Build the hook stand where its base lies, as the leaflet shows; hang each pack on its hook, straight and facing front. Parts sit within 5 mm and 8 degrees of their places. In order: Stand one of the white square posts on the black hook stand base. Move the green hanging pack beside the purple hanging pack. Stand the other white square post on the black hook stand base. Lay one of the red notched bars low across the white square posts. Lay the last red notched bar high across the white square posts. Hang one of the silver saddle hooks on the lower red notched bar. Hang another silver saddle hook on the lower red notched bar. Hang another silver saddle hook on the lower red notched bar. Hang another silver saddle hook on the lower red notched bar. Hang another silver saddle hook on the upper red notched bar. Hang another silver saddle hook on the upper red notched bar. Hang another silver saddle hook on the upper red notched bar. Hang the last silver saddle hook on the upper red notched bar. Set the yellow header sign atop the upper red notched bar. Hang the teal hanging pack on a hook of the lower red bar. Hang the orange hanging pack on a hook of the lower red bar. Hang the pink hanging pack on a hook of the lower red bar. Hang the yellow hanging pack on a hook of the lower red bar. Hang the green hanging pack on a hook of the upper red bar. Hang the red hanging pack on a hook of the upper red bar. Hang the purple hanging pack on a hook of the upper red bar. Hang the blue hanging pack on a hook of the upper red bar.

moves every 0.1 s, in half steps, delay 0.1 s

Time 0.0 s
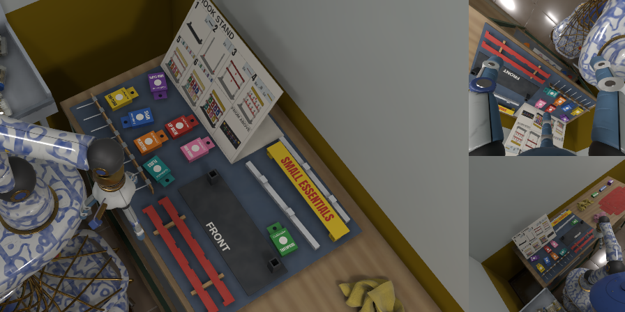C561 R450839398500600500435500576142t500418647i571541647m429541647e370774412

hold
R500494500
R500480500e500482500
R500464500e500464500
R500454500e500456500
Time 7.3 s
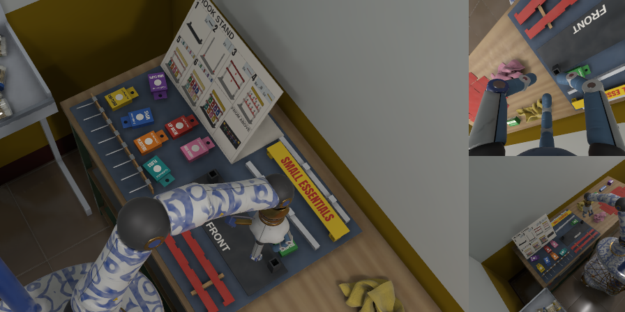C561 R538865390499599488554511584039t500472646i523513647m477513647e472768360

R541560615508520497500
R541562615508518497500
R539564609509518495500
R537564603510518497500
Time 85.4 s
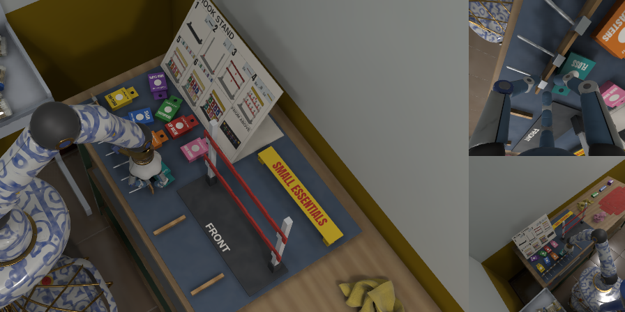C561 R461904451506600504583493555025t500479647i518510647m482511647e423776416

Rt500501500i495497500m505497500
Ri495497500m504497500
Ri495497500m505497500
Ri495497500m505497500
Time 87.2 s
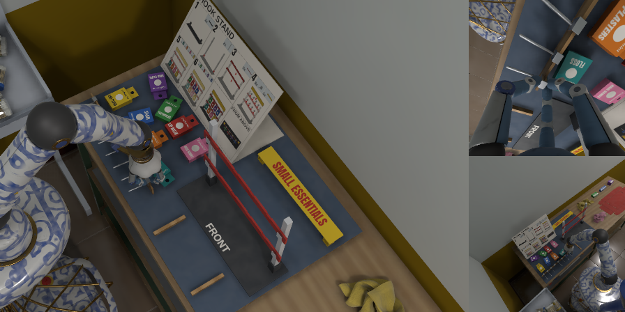C561 R461901451506600504583493555008t500481647i507505646m493505646e421774414

R541446481505496491500
R560442476507496487500
R581440470509496485500
R593438470511496481500
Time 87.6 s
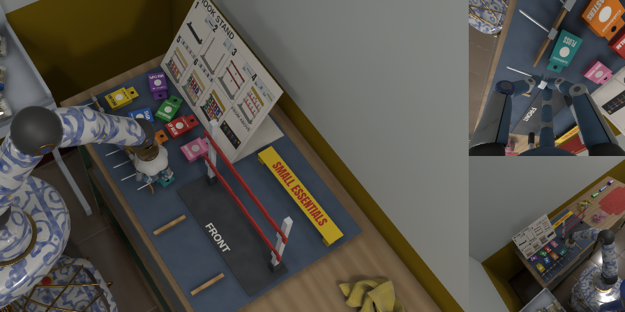C561 R469889447513599508581485556008t500481647i507504646m493504646e416769408

R598440472512498480500
R596444476514500479500
R589450484517502479500i498496498m502496498
R578456490517502479500
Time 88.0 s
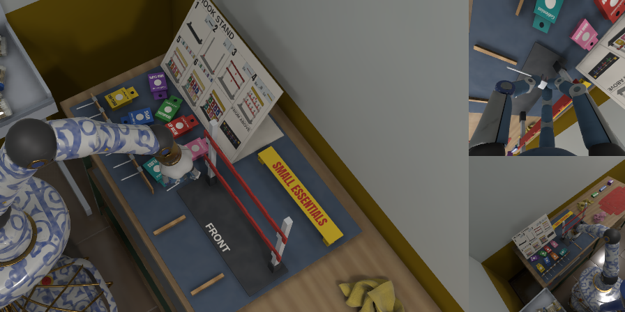C561 R489876442526595516577469556008t500481647i507504646m493504646e416769400

R563464496515504481500
R548472500512504486500
R530484502508502491500
R514494499
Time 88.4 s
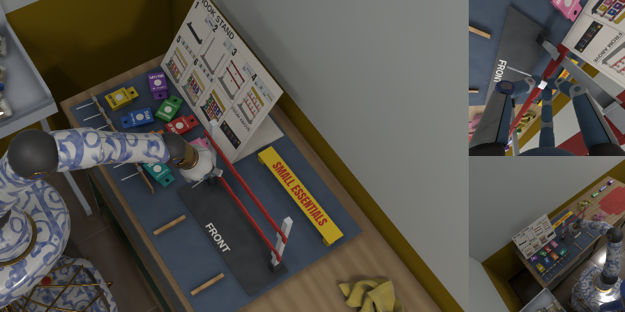C561 R504868441538589525573454550008t500481647i507504646m493504646e418770395

R503498500
hold
hold
R500500500
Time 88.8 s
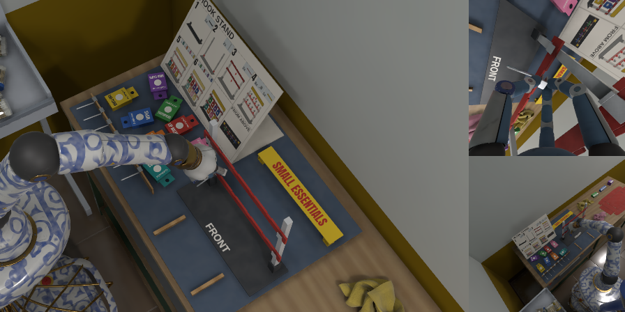C561 R506868441540588527573452549008t500481647i507504646m493504646e418770394

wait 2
R502510503499500498500
R505518504498500497500
R505522504
R502518503
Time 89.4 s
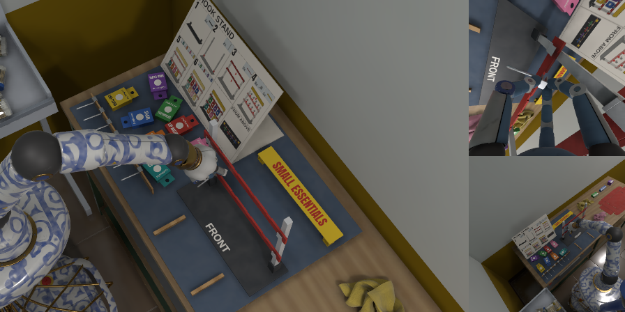C561 R506870441541587526572452549008t500481647i507504646m493504646e419771395

R503512500
R504504502
R505500504502500499500
R505500504502500496500
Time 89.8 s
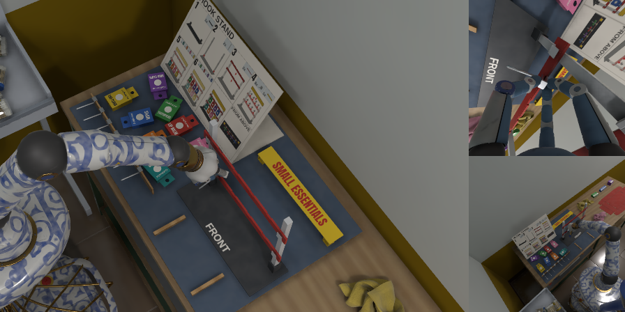C561 R507872442541587526572451549008t500481647i507504646m493504646e421772396

hold
hold
hold
hold
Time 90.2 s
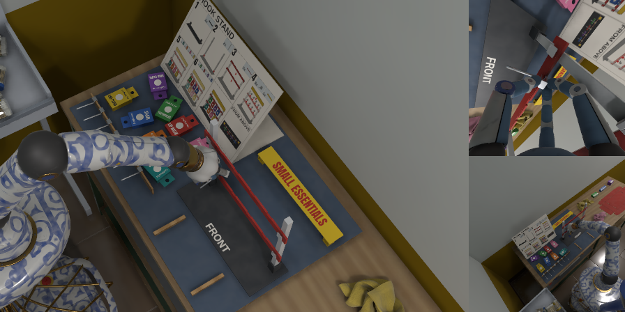C561 R508872442543586527571450549008t500481647i507504646m493504646e421772396

hold
R501498502502500499500t500504498i499498499m501498499
R501496502504500495500t500501500i499500500m501500500
R501496502504500495500t500499500i501501500m499501500
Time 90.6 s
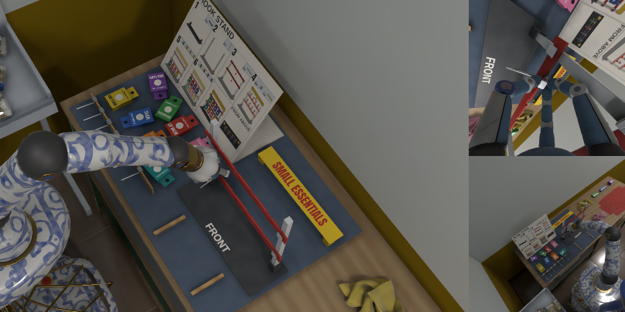C561 R508872443543586527571449549009t500480647i507504646m493504646e421772396

R500496500504500495500t500498500i502501500m498501500
R503498500504500495500t500498500i503501500m497501500
R503498500505500494500t500498500
R501498502507500492500
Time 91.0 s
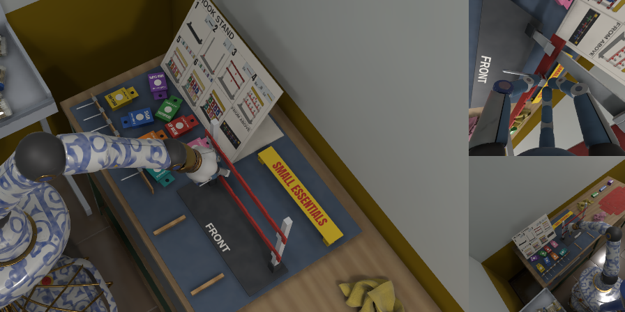C561 R508871443547583529569445547013t500478647i509505646m491506646e420772395

R501498502509500488500
R503498500509500485500
R503496500509500488500t500501500
R495488496505500494500t500503500
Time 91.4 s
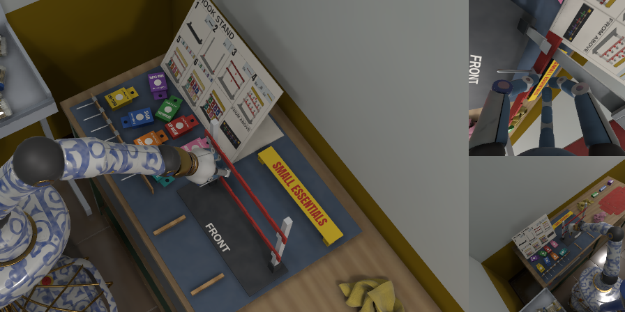C561 R509871443554577534563436544016t500477647i510506646m490506646e420771393

R487482493t500504500i502501500m498501500
R489486493t500504500i503502500m497502500
Ri505503500m495503500
Rt500502499m496502500
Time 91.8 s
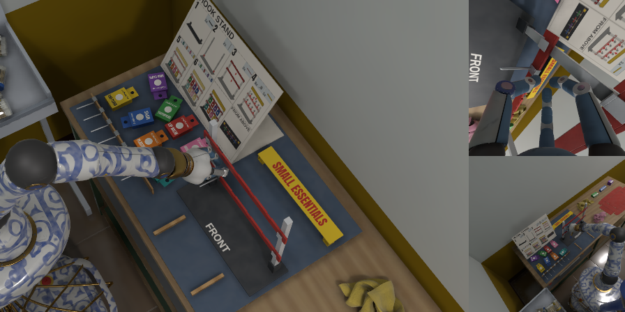C561 R507868442555575535562434543016t500481647i512507646m488507646e417770390

hold
hold
hold
hold
R485494494496502505500t500494500i505503500m495503500
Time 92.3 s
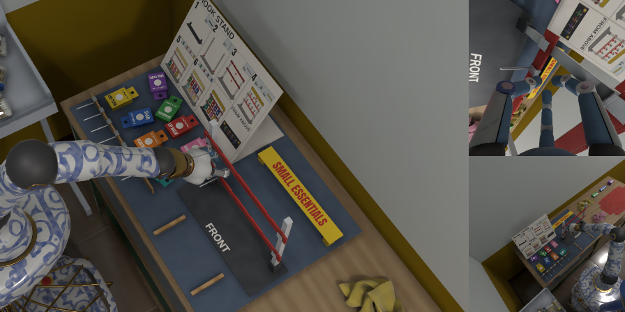C561 R508868442555576535562435543020t500482646i515509646m485509646e417770390

R466490489493502511500
R444502490488504517500i505503500m495503500
R428516495483506524500
R415530508480506526500
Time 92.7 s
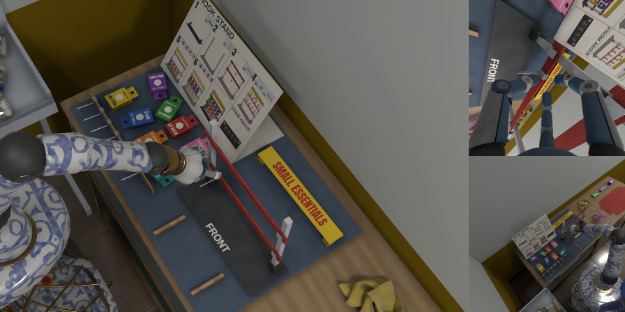C561 R499869440549582529569443545031t500477646i520512646m480512646e412767393

R408538521481504528500
R405544534482502529500
R406546543482502529500
R410548550483500531500e515512536
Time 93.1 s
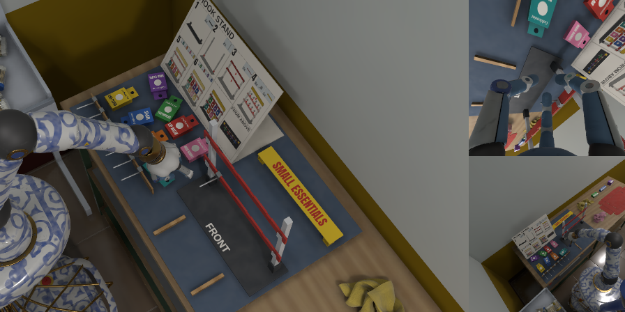C561 R479877445532593517579464549032t500476646i521512647m479512646e407764403

R414550552485498529500e529518533
R423552550487496525500
R433552547489496521500
R448550541492498516500
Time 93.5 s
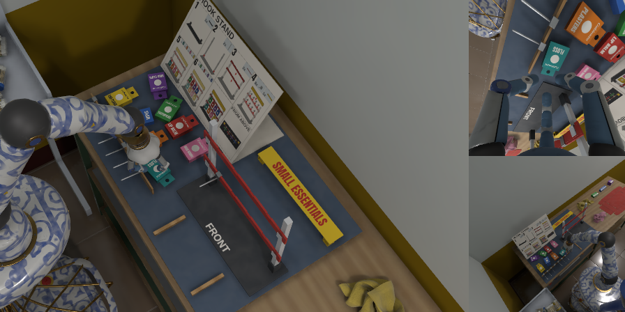C561 R461888456513599506583485553032t500476646i521512647m479512646e411767411

R462544529496498511500
R479526516
hold
hold
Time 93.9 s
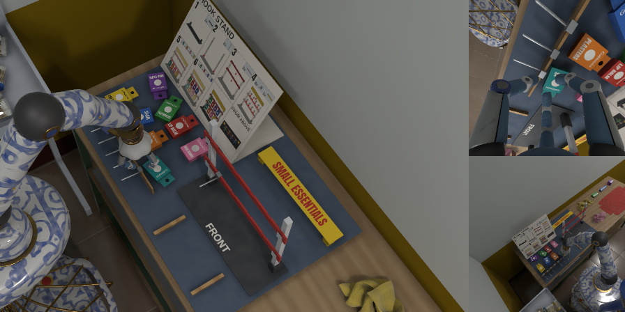C561 R454896461507600504584492554032t500476646i521512647m479512646e416772418

hold
R500500500
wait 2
R500518500
R502536499
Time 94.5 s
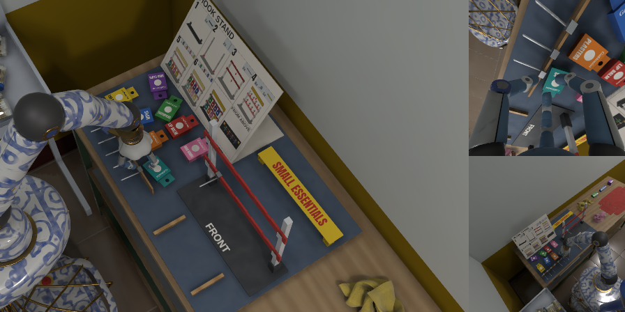C561 R454896461507600504583492554032t500476646i521512647m479512646e416772418

R502542499
R502536499
R500520500500502500500
hold
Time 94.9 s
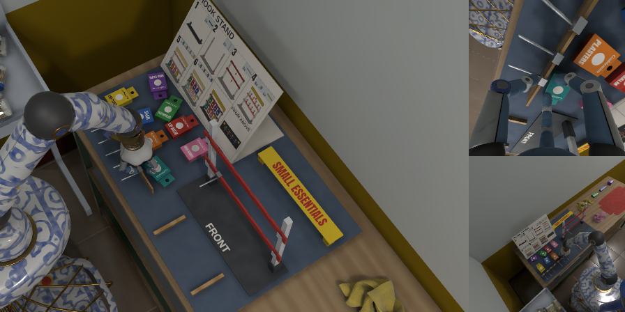C561 R454904461507600504584492554032t500476646i521512647m479512646e420775421

R500500500500500500500
Rt500502500i498499500m502499500
Rt500504500i496498500m504498500
Rt500504500
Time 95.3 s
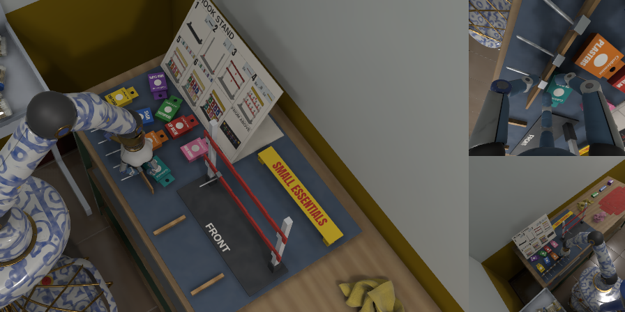C561 R455904461506600504584493554031t500477646i520512647m480512646e421776422

Rt500504500i496498500m504498500
Rt500504500i496497500m504498500
Rt500499500i496497500m504498500
Rt500499500i496497500m504497500
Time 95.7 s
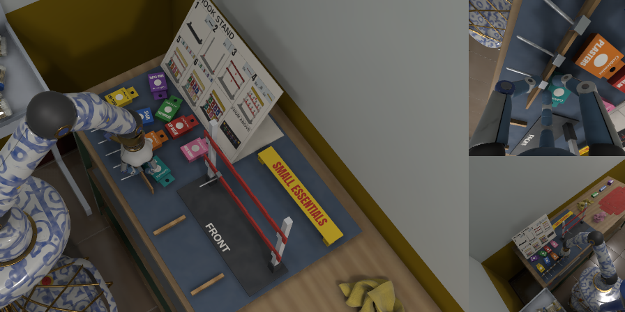C561 R454904461506600504584493554021t500481647i516509647m484509647e421776422

Ri495498500m504497500
Ri495498500m504497500
Ri495498500m504498500
Ri495497500m505498500
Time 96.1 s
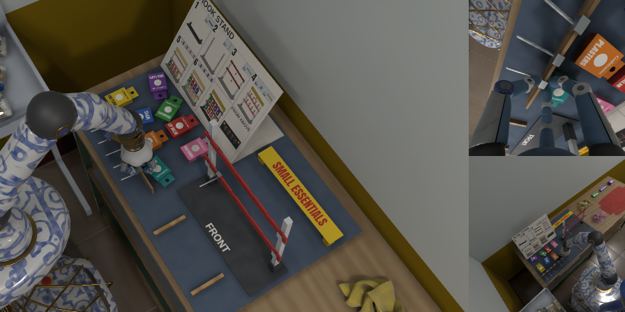C561 R454904461507600504584493554015t500479647i511506647m489506647e421776422

Ri495497500m505498500
Ri495497500m505497500
Ri500499500m505497500
Rt500504499i495497497m504497497
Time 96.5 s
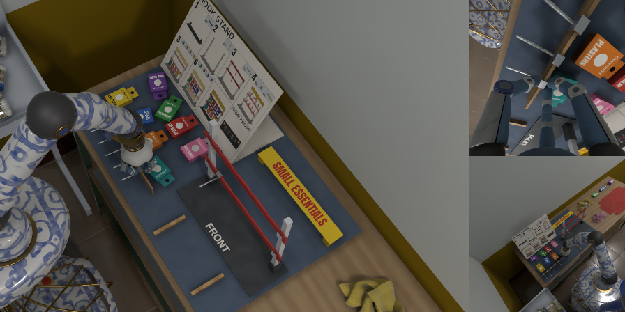C561 R455904461507600504584492554010t500479647i507505648m493505648e421776422

Rt500506498i494496495m505496495
Rt500507498i492495495m506496495
hold
Rm506496497
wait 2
R500478500
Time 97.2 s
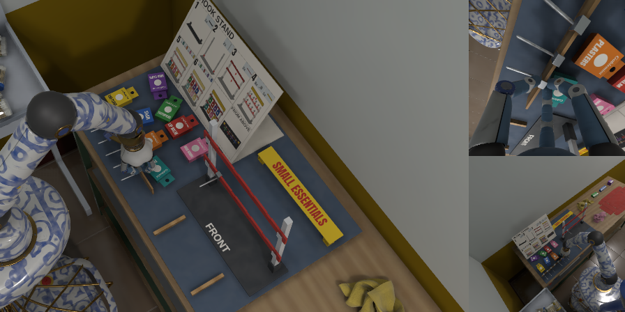C561 R454904461506600504584493554007t500481647i506504647m494504647e421776422

R503458498
R510444490502498499500
R522438483504498495500
R541430471504496492500
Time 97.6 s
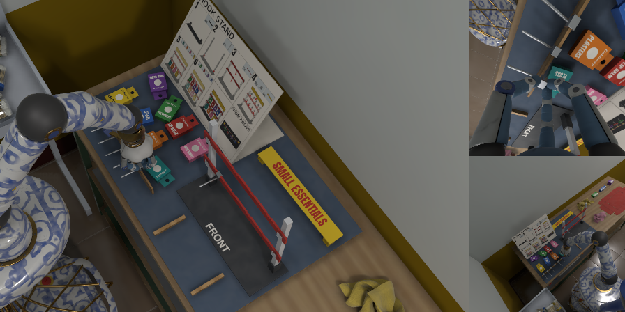C561 R456895460507600504583491555007t500480647i506504647m494504647e417772418

R558426457505496491500
R578426444506494488500
R590430437507494487500
R602436436509496485500
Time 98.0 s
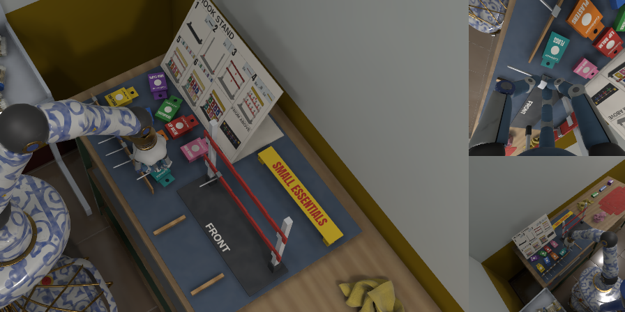C561 R470880450515598509580482557007t500480647i506504647m494504647e411767408

R608446434511498484500
R610458437512500483500
R610468440512502480500
R605478446514504479500
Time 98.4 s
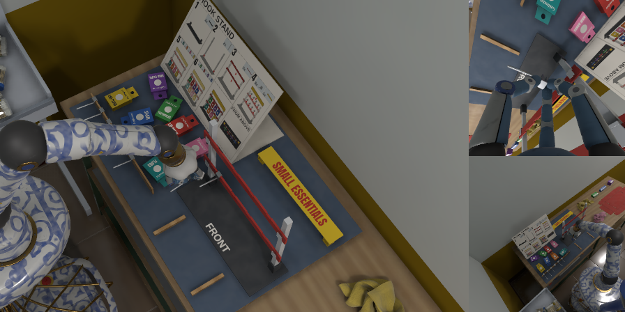C561 R493869436526595517577469556007t500480647i506504647m494504647e412767399

R596490453515504481500
R580500466512506483500
R563506476510506487500
R537504489507504492500
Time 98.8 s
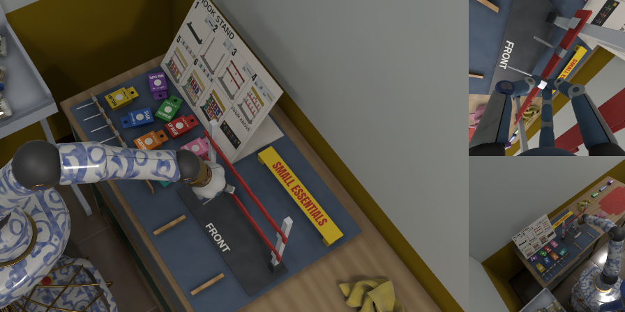C561 R512867427538589525574455550007t500480647i506504647m494504647e420771391

R516502495504502495500
hold
hold
hold
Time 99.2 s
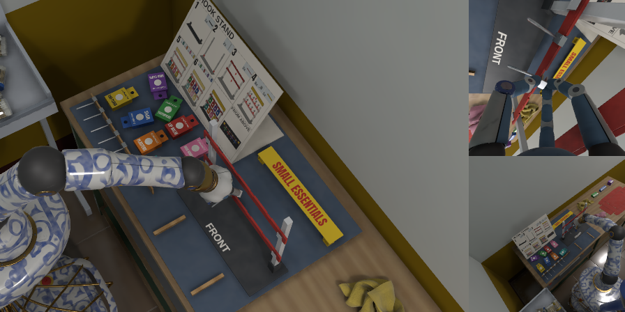C561 R516868426541587527573451548007t500480647i506504647m494504647e422774388

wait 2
R501508504497498500500
R502518506496496498500
R504522505
R503518500
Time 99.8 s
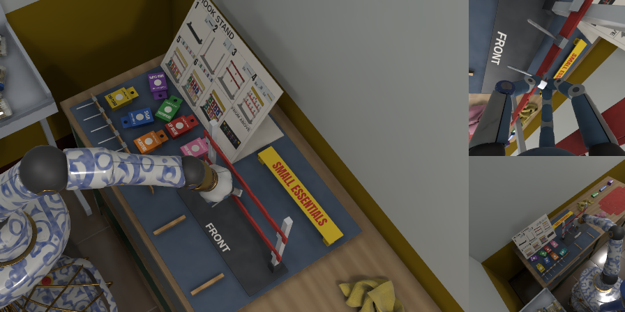C561 R516869427541588526572452550007t500480647i506504647m494504647e423774389

R504512502
R504504505
R504500505
R504500502502500499500
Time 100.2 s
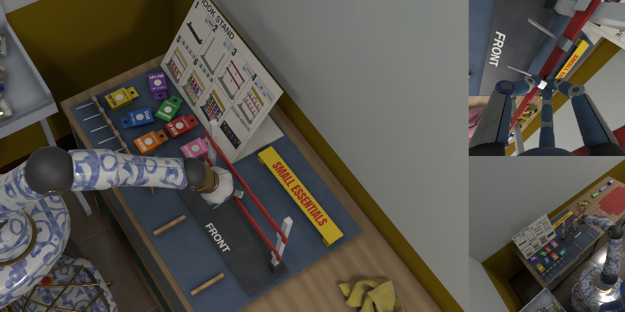C561 R517872428541587526572452550007t500480647i506504647m494504647e425775390

hold
R501500502502500499500
hold
hold
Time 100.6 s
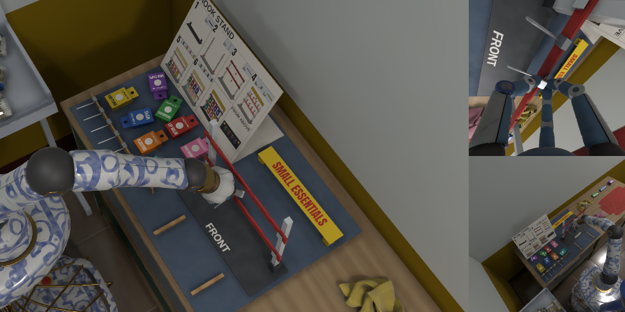C561 R517872428542587527571451550007t500480647i506504647m494504647e425776389

hold
R500498500500500497500t500503499i497498498m503498498
R500496500502500496500t500499500i499500500m501500500
R502496499504500495500i501500500m499501500
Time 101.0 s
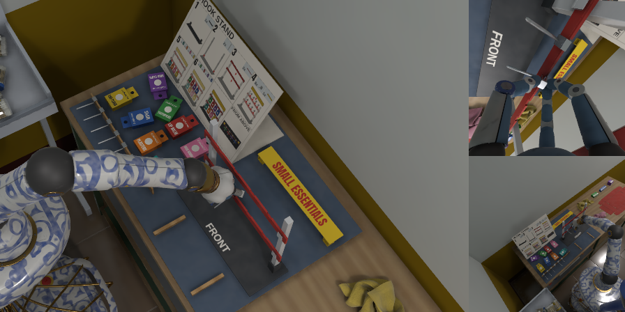C561 R517872428542587527571450550007t500480647i506504647m493504647e425776389

R503496500504500495500t500499500i501501500m498501500
R501498502504500495500t500498500i502501500m498501500
R501498502505500494500t500498500i503501500m497501500
R503498500507500489500t500497500i503502500m498501500
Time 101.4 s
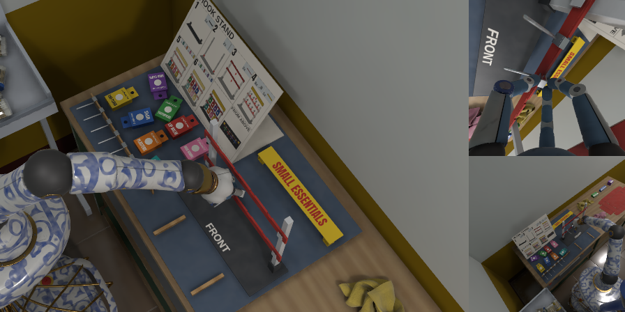C561 R518872428546584529569446548012t500478647i508505647m492505647e424775388

R503496500509500488500t500499500i505502500m496502500
R502498503509500488500t500502500i506503500m494503500
R501496502509500488500t500504499
R495488496505500491500t500505499
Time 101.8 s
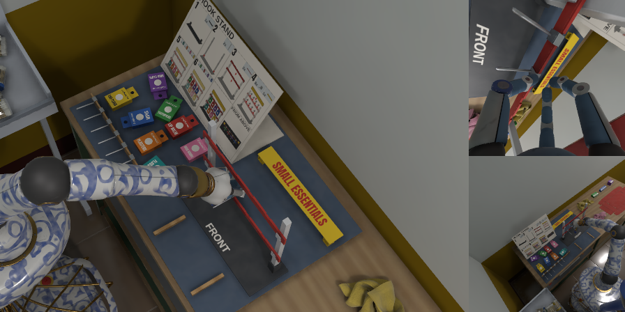C561 R518871429552579533565438545019t500476647i512507647m488507647e424776384

R488480491t500504499
R491484495t500503500
hold
R500500500
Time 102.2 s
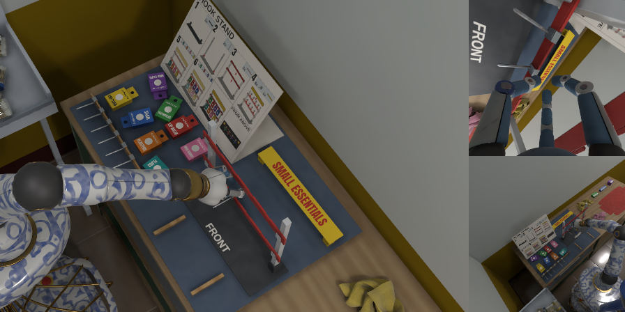C561 R517868428555576535562435544020t500481646i515509647m485509647e421774380

hold
hold
R475496504498498507500t500495500i505503500m496503500
R450494511494498515500t500494500i506503500m495503500
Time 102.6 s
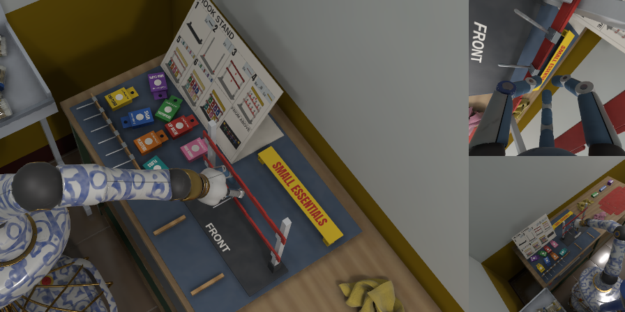C561 R516868428555576535562435544020t500482647i515509647m484509647e421774380

R427500524487498523500
R414512539482500526500
R405520551481500528500
R400526557481500528500e474484561
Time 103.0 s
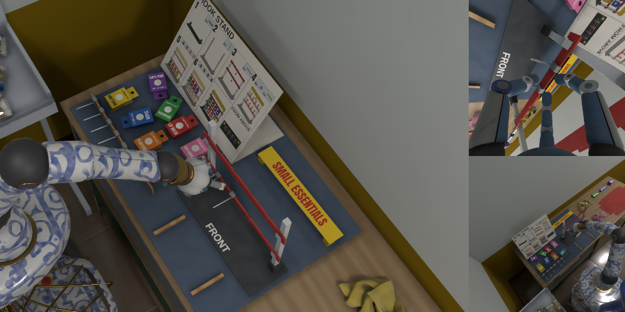C561 R500869434541587528571450550031t500476647i521512647m480512647e414768390

R400532560482500526500
R400536563484500525500
R404536565484500522500
R405538567486500521500
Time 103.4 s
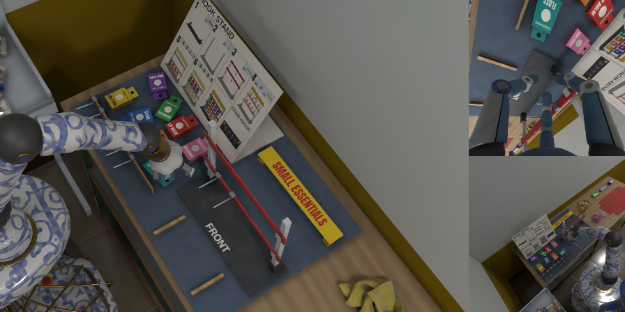C561 R479877447525595517578470554032t500476647i521512647m480512647e409766402

R408544567488502520500
R412548566489502519500
R419548565489502516500
R428548561493502513500
